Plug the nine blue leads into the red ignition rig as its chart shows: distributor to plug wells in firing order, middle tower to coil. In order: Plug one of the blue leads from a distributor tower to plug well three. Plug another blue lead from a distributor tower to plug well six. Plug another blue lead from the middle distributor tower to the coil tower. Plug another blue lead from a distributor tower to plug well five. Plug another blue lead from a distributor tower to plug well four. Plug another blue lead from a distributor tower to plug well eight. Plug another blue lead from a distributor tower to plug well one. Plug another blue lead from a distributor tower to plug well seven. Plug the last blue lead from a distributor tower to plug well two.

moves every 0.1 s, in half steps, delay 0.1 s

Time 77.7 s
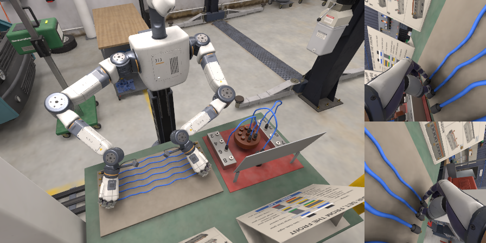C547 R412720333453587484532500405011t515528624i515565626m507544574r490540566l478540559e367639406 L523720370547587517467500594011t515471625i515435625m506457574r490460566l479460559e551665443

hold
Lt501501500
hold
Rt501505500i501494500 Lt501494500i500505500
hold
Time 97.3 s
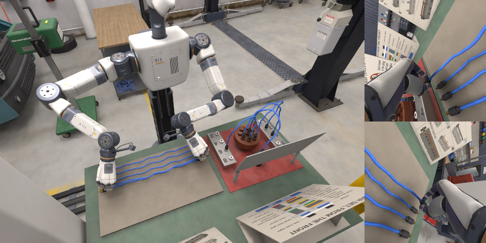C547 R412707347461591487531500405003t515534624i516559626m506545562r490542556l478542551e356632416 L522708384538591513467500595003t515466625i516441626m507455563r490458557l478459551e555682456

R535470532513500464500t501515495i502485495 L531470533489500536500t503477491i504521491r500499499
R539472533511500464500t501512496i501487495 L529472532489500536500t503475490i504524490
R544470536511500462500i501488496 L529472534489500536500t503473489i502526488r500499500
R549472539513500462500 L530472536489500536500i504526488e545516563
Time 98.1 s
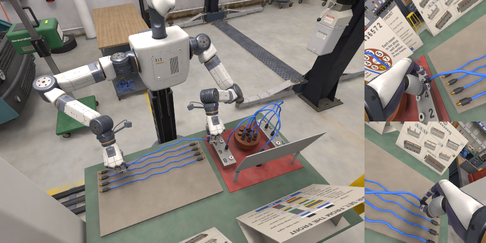C547 R433695363511599504532500405003t515534624i516559626m506545563r489543556l478542551e349631426 L533695399489599496467500594002t514465624i522442626m507455563r490457556l478458551e573690481

R573480541511502464500 L530480536487498536500t508488496i492516493
R579482542511504464500 L532482535489496536500t510489497i501514495
R581484541511506464500 L531484533489494536500t506487496i502513496
R585486542511508464500 L531486531488490534500t502486496i502512496
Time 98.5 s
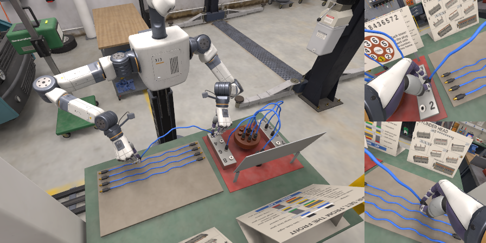C547 R448691372536593511529500404003t515534624i516559626m506545563r489543556l478542551e350631425 L538691406464592487466500594003t517466625i516441626m507455563r490457556l478458551e578693497

R585488542510508466500 L528488530486486535500t499486496
R585490542508508467500e527508460 L526488528486484533500
R585492540508508467500e534512456 L525492527487482530500
R586492538508508467500e540520453 L523494525487480528500
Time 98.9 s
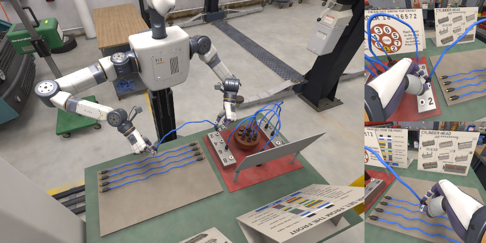C547 R466688380558581514524500403003t515534624i516559626m506545563r489543556l478542551e354633418 L543688412445579474457500590003t519466625i516441626m507455563r490457556l478458551e577696513

R590496537509508469500 L525496525485478529500t498487496
R594498538507508469500 L529494526484476525500
R599500541505510472500 L536494528485474522500
R603502538504512476500t502513496i502487495e590570442 L547494531486470518500
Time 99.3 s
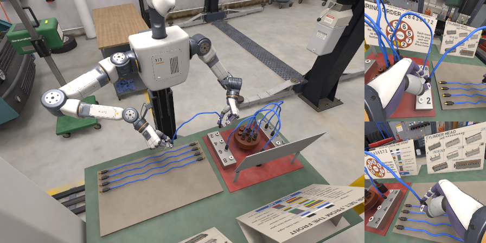C547 R485686388574565515519501402003t515534624i516560626m506545563r489543556l478542551e364639408 L548686416436564458444500583003t517466625i516441626m507455563r490457556l478458551e571700528

R604506535501512481500t502512496i502488496e605570444 L558496533489468515500
R605510533501512487500e619568449 L572496533492466508500
R605514533501514496500e631566456 L582496531497464503500i502514495
R604518529500514500500e638560467 L586496523500462500500
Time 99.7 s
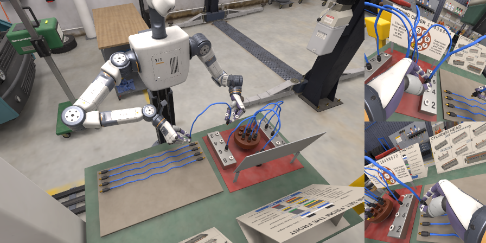C547 R507687396583554509511500401003t515534624i516559626m506545563r489543556l478542551e384653397 L560684422442554439428499569003t516466625i515441626m507455563r490457556l478458551e563702540

R602520528499512502500t502513496i502487496e635552480 L588498513502462500500t500484494i503516494
R600522526499510502500t502512496i502488496e628544492 L586502499501464498500t500481493i503518493
R602522528500508502500t502513496i502486495e624538501 L584504483501466498500t500484494i503516494
R596518529t502512497i502488496e612532511 L577504462501474498500t501482493i503518493
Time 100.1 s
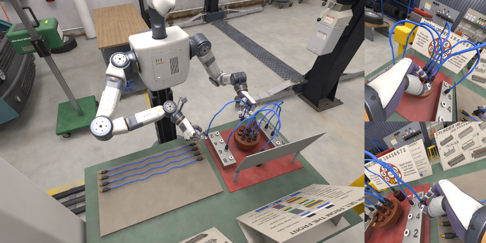C547 R528691401584555502503500400003t515534624i516560626m506545563r489543556l478542551e412664392 L578684425459554426412499548003t516466624i516441626m507455563r490457556l478458551e559704540

R586514530t502514496i503485495e597524514 L567504446502484500500t502479492i504521492
R560514524t502517494i503483494e568516514 L547510449502492500500t501481493i503519493
R533518516t501512496i502488496e538512511 L525516463t501479493i503521492
R513524509 L508526482t502477491i503523490
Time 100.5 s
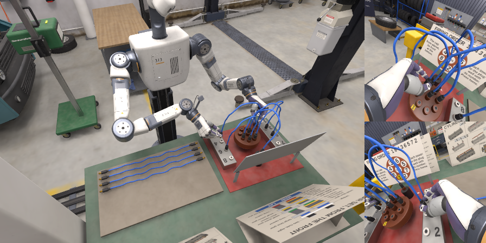C547 R545694407583555501501500400003t516534624i516559626m506545563r489543556l478542551e432669395 L593685416470555422407499536003t516465624i517441626m507455563r490457556l478458551e562705528

R503528503e500526515 L500528494t502484495i503516494
R498520500e493524512 L498522500t501488496i502514495
hold
R500500500 L500500500
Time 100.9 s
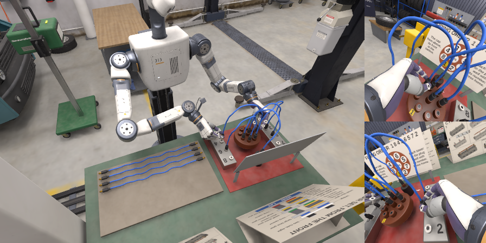C547 R547699408583555501501500400003t516534624i516559626m506545563r489543556l478542551e433674397 L594690413470555422407500536003t515465624i516441626m507455563r490457556l478458551e561706528

hold
hold
R500500500
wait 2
R500504500495500497500 L502504500495500497500
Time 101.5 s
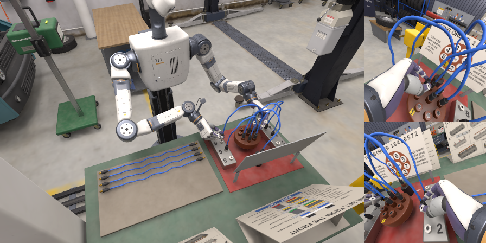C547 R547699408583555501501500400003t516534624i516559626m506545563r489543556l478542551e433674397 L594690413470555422407500536003t515466624i516441626m507455563r490457556l478458551e561706528

R498510500491500496500 L502508501491500496500
R498512500 L500510502491500496500
R500510498 L500508500
R500512498 L500512500
